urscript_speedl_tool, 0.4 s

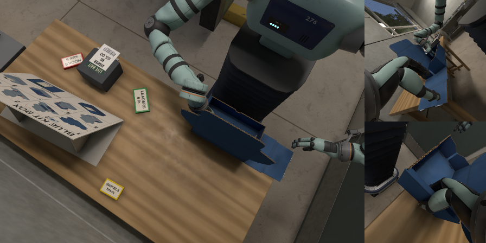R 101 855 291, -25 96 15, 81 29 -51, 4, tips 13 32 103, 18 49 104, 3 50 103. L 433 800 169, -47 88 10, 86 48 -17, 45, tips 12 0 105, 18 -57 105, 4 -58 106. Base. Camera 1732, 4 95 30, 100 -4 0

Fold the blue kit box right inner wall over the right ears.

speedl(in_tool([0.000, 0.000, 0.000, 0.00, 0.00, 0.00]), a=5) # right
rq_move(255) # right
set_thumb([0.000, 0.000, 0.000]) # right
set_index([0.000, 0.000, 0.000]) # right
set_middle([0.000, 0.000, 0.000]) # right
speedl(in_tool([0.031, 0.124, 0.043, 0.79, -0.12, -0.10]), a=5) # left
rq_move(164) # left
set_thumb([0.000, -0.037, 0.000]) # left
set_index([0.000, 0.000, 0.000]) # left
set_middle([0.000, 0.000, 0.000]) # left
set_base([0.000, 0.000, 0.000])
